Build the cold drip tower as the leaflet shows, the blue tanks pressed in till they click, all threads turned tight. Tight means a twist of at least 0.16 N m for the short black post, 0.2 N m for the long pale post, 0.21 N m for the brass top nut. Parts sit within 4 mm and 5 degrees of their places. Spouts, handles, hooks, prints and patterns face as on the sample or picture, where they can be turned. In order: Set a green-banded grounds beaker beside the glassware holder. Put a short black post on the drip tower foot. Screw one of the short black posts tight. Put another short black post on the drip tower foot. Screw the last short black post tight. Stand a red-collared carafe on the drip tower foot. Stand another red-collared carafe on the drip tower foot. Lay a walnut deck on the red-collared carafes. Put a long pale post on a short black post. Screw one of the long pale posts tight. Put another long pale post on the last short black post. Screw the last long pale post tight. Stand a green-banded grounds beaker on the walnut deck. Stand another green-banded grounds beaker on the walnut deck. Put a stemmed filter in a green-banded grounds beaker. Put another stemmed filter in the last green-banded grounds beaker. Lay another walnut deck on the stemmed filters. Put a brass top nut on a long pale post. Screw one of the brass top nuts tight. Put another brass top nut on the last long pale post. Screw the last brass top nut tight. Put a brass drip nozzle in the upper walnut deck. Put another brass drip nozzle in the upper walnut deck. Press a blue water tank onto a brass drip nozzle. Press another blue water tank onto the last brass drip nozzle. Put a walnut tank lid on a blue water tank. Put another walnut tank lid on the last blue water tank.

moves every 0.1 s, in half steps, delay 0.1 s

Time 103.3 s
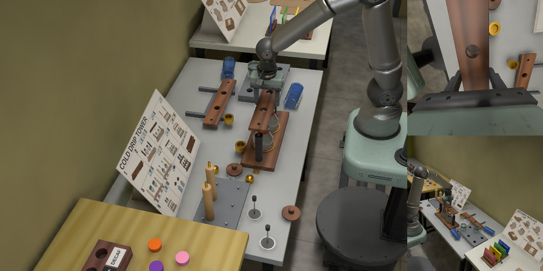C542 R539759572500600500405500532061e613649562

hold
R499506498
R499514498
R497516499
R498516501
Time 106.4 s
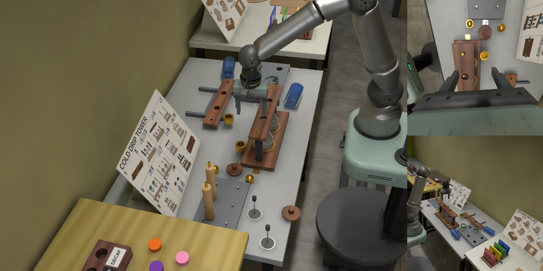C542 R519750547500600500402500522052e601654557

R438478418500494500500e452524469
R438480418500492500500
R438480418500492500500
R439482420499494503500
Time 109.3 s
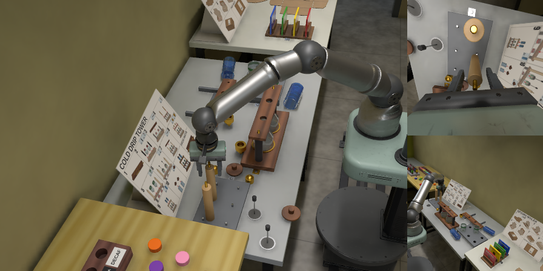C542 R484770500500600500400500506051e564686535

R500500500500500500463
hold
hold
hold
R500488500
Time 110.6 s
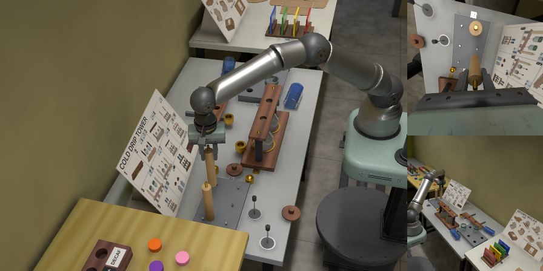C542 R485751506500600500400500502028e569679539

R524460590500482500500
R524462596500482500500e539454546
R524464596500484500500e538458542
R524466596500484500500e536464543
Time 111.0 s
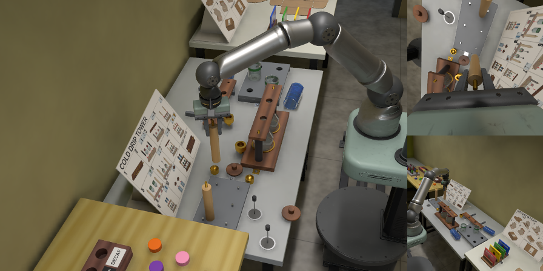C542 R491743527499600500401499488028e577669550

R527466597500484500500
R532466595502482499500
R536466593502482499500
R541466591499482498500
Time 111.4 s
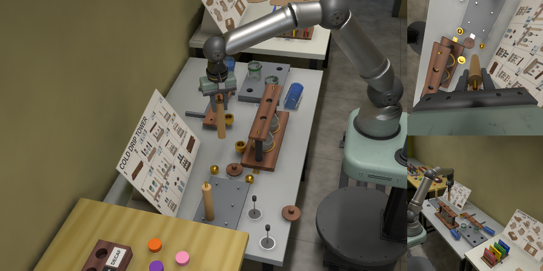C542 R498735548500600500403500475028e586661559

R547464589499484498500
R552464586500484500500
R557466582500482500500
R562466578502482499500
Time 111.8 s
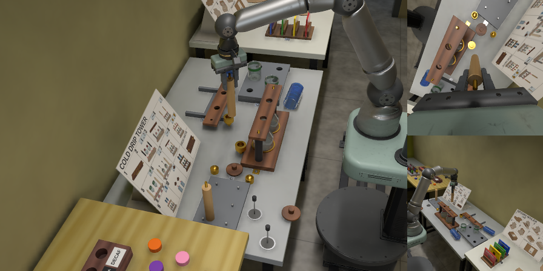C542 R509728567500600499407499462028e599655565

R565466574502482499500
R570464572500484500500
R575466568500484500500
R576468565500482500500
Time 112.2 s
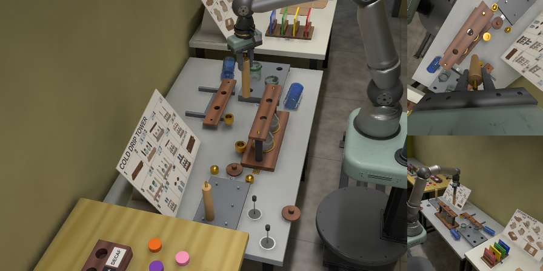C542 R525720583500600500413499450028e613650566

R578468564502482499500
R579470566502484499500
R575474563499484498500
R565488555499484498500
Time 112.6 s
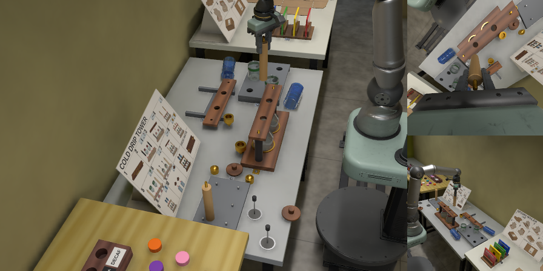C542 R542714598500600500420500439028e626647564

R551500541500486500500
R527512523500492500500
R508520508
R500516500
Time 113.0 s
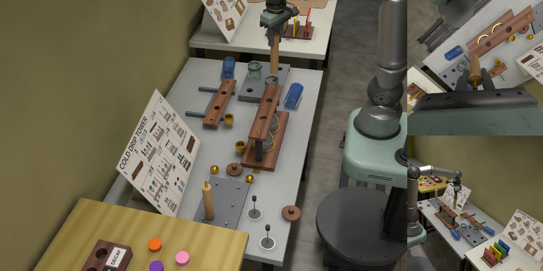C542 R549716603500600499425500434028e629647563

hold
hold
hold
R498510501
R498524501
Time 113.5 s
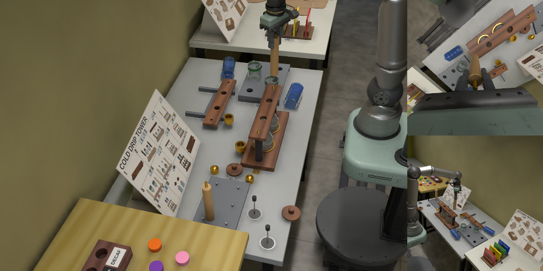C542 R549717603500600500425500434028e629647563

R498540501
R500548500
R500544500
R500534500
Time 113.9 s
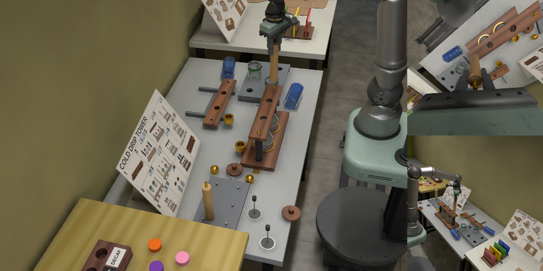C542 R549726603500600499425500434028e627647564

R500524500
R500518500
R500514500
R500514500
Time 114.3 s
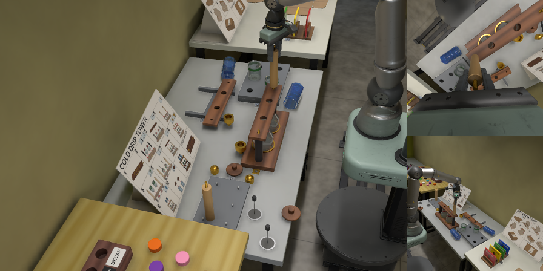C542 R549731603500600500425500434028e626647565

hold
hold
hold
R500502500500544500500
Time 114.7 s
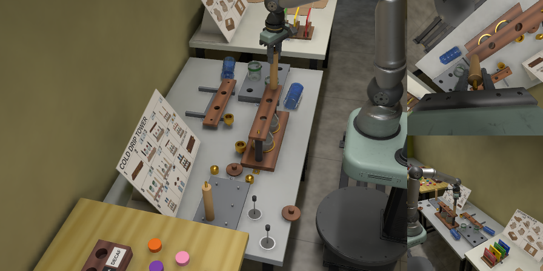C542 R549733603500600500425500434028e626647565

R500502500500590500500
R500502500500604500500
R498502501500606500500
R497502499500608500500
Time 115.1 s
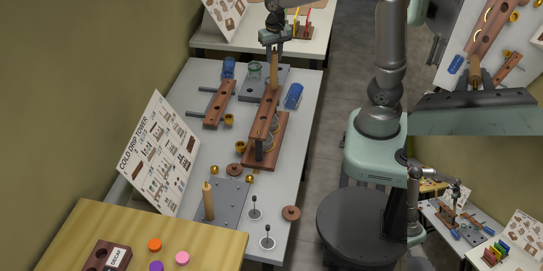C542 R549733603500600500400500491028e626647565

R499502498500608500500
R500502500500608500500
R498502501500608500500
R497502499498606501500
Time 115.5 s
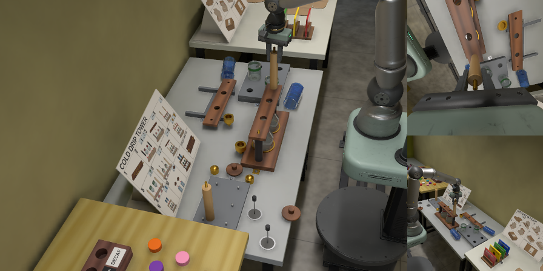C542 R549733603500600500426500567028e626647565

R497502499498606501500
R497502499498608501500
R497502499498608501500
R497502499498606501500
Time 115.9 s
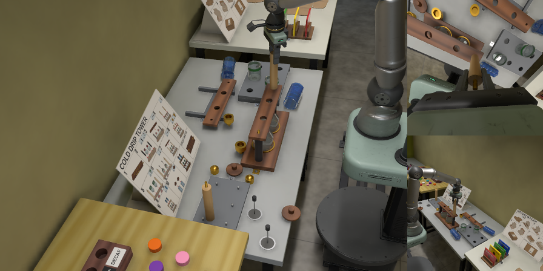C542 R549733603500600500497500600028e626647565

R498502501499606503500
R498502501499608503500
R498502501501608502500
R497502499501606502500
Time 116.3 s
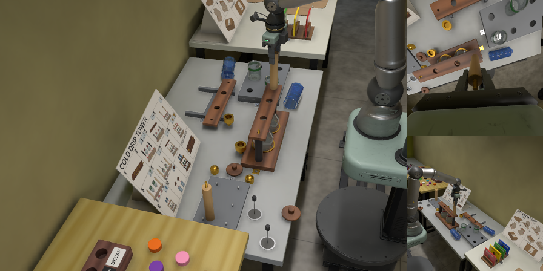C542 R549733603501600500571499571028e626647564

R498502501501606502500
R498502501501606502500
R498502501501606502500
R500502500501606502500
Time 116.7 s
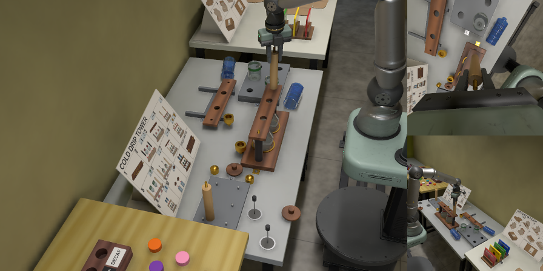C542 R549733603501600500600499497028e626647564

R500502500501606502500
R500502500501608502500
R498502501500608500500
R500502500500606500500
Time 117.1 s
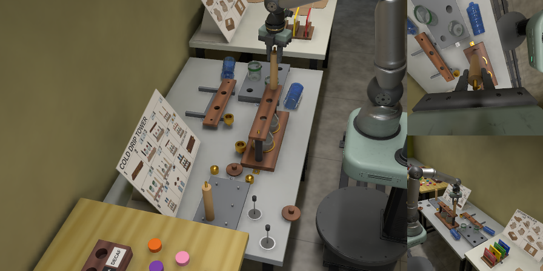C542 R549733603500600500566499425028e626647564

R500502500501606502500
R500502500500606500500
R500502500500598500500
R500502500502560499500
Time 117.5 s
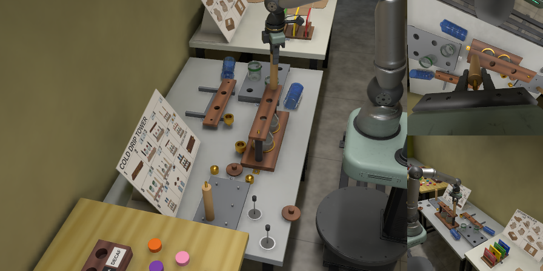C542 R549733603500600499492499400028e626647564

R500502500500522500500
hold
hold
R500502500500498500511
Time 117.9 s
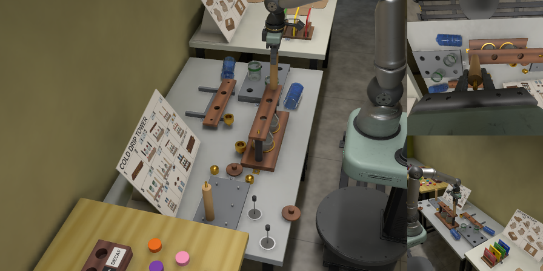C542 R549733603500600500474500403028e626647564

hold
hold
hold
R500500500500494500500
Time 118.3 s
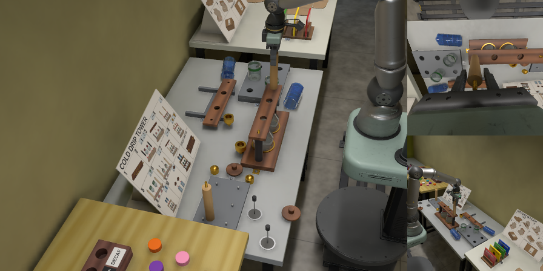C542 R549733603500600500475500403039e626647564

R500500500500458500500
R500500500502418499500
R500500500502400499500
R500500500500398500500
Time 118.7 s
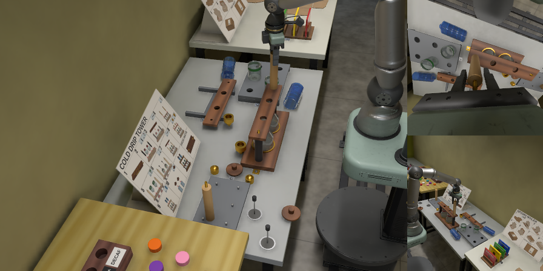C542 R549733603500600500526500403039e626647564

R500500500498398501500
R500500500500398500500
R500498500500398500500
R500498500500398500500
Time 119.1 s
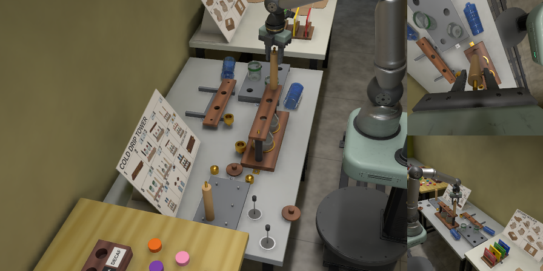C542 R549733603500600500587500450039e626647564

R500500500500398500500
R500500500500398500500
R500500500500398500500
R500500500500398500500
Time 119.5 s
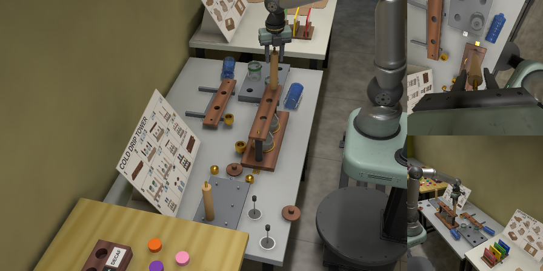C542 R549733603500600500597500526039e626647564

R500500500500398500500
R500500500500398500500
R500500500500398500500
R500500500502398499500
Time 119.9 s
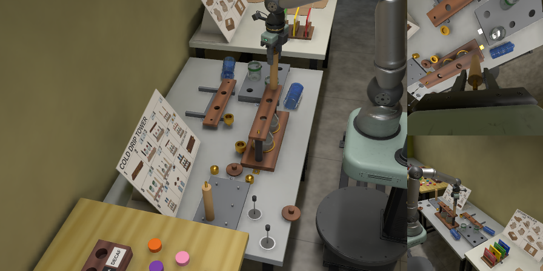C542 R549733603500600500551500586039e626647564

R500500500502398499500
R500500500500398500500
R500500500500398500500
R500500500500398500500
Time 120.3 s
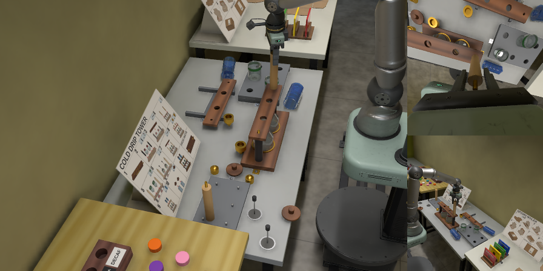C542 R549733603500600500475500597039e626647564

R500500500500398500500
R500500500500398500500
R500500500500398500500
R500500500500398500500
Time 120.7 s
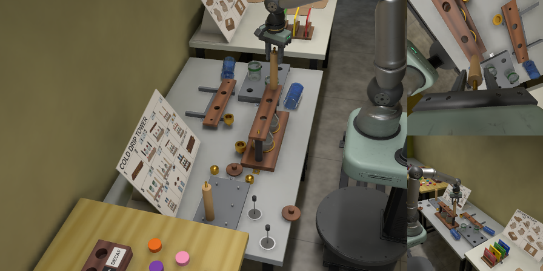C542 R549733603500600500414500551039e626647565

R500500500500398500500
R500500500500398500500
R500500500500398500500
R500500500500398500500
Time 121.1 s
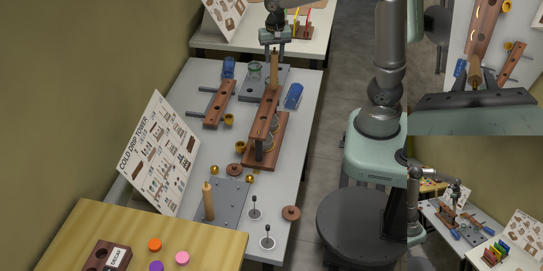C542 R549733603500600500403500476039e626647565

R500498500500398500500
R500500500501406502500
R500500500501442502500
R500500500500480500500
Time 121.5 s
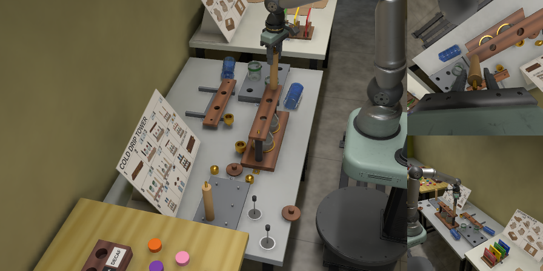C542 R549733603500600500437500423039e626647564

hold
R500500500500500500460
hold
hold
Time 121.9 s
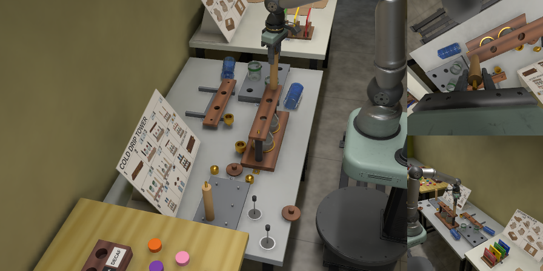C542 R549733603500600500438500422028e626647565

hold
R500500500500508500500
R500500500500544500500
R500500500500582500500
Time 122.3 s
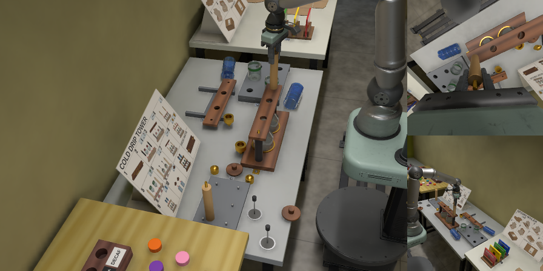C542 R549733603500600500427500431028e626647565

R500500500500600500500
R500500500500602500500
R500500500500602500500
R500500500500602500500
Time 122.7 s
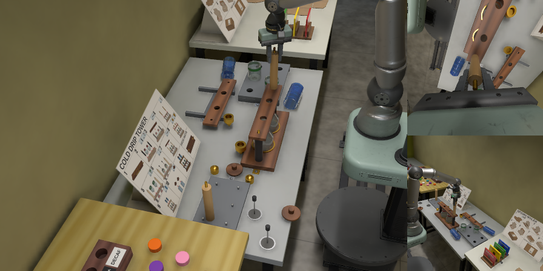C542 R549733603500600500400500502028e626647564

R500500500500602500500
R500500500500602500500
R500500500500602500500
R500500500500602500500
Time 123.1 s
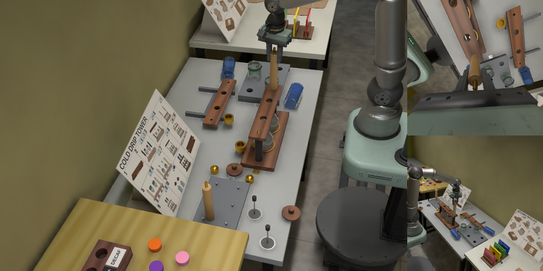C542 R549733603500600500430500571028e626647564

R500500500498602501500
R500500500498602501500
R499500498500602500500
R500500500500602500500
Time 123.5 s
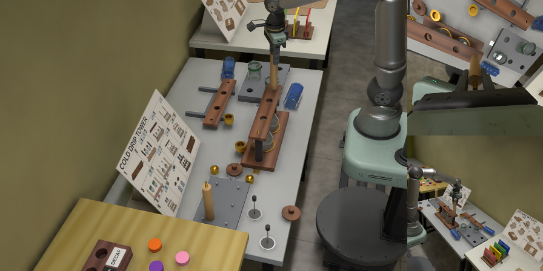C542 R549733603500600500501500600028e626647564

R500500500498602501500
R500500500500602500500
R500500500500602500500
R500500500501602502500
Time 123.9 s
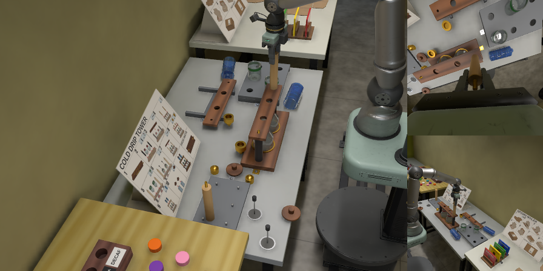C542 R549733603501600500571500571028e626647564

R500500500501602502500
R500500500500602500500
R500500500500602500500
R500500500501602502500
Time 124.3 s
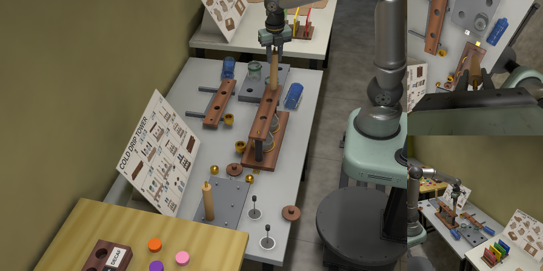C542 R549733603500600500600500500028e626647564

R500500500501602502500
R500500500500602500500
R500500500500602500500
R500500500500602500500
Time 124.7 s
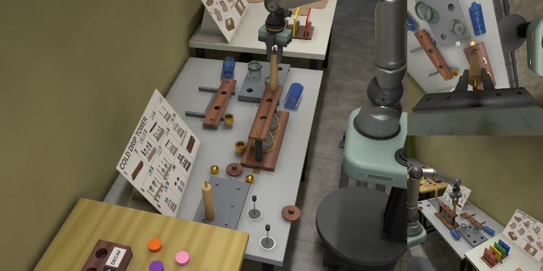C542 R549733603500600500571500430028e626647564

R500500500500602500500
R500500500500602500500
R500500500500602500500
R500500500500596500500
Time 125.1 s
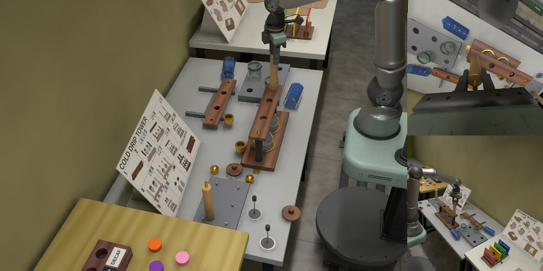C542 R549733603500600500501500400028e626647564

R500500500500560500500
hold
hold
hold
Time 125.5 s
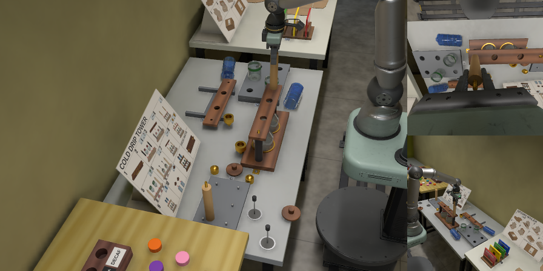C542 R549733603500600500475500403028e626647564

R500500500500500500512
hold
hold
hold
R500500500500476500500
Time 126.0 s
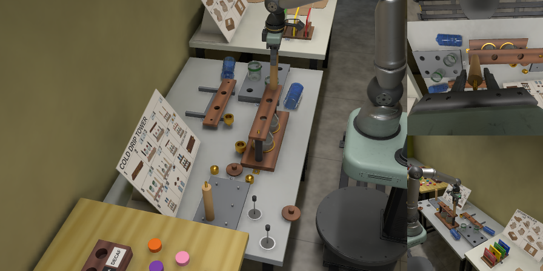C542 R549733603500600500474500403040e626647564

R500500500500434500500
R500500500500408500500
R500500500500400500500
R500500500500398500500
